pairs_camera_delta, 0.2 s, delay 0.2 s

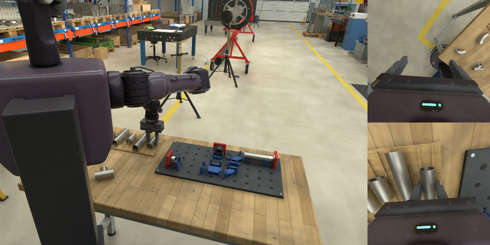R -159 100 1334, -2 89 45, 96 14 -23, 33. L -793 -69 1002, -3 90 44, 95 -12 30, 110. Base. Camera 713, 3 -90 -44

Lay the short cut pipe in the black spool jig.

R: position x=+1 y=-12 z=-5 rotation rx=-0.1 ry=+0.0 rz=+0.0 grip=-10 | L: position x=+0 y=+0 z=+0 | base forward=+0 left=+0 turn_left=+0.0
